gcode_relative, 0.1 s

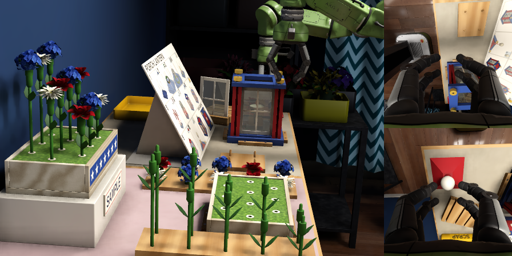R 543 -274 97, -1 0 -100, 0 100 0, 40, tips 18 -28 147, 18 28 147, -18 27 146, -18 -28 147. L 502 189 228, 0 0 -100, 100 -8 0, 30, tips 18 23 147, 18 -23 146, -18 -23 146, -18 22 146. Base. Camera 620 1903 537, 8 -96 -26, -100 -9 3

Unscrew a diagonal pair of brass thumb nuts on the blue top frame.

T1 G91 G1 X0.0 Y0.1 Z14.6 A0.0 B0.0 C-3.8 S34.4
T1 M100 (thumb) 0.0 0.9 -0.5
T1 M100 (index) 0.0 -1.7 -0.5
T1 M100 (middle) 0.0 -1.2 0.0
T1 M100 (ring) 0.0 1.4 -0.5
T2 G91 G1 X1.3 Y-5.4 Z-0.4 A-0.1 B-0.2 C-3.5 S29.6
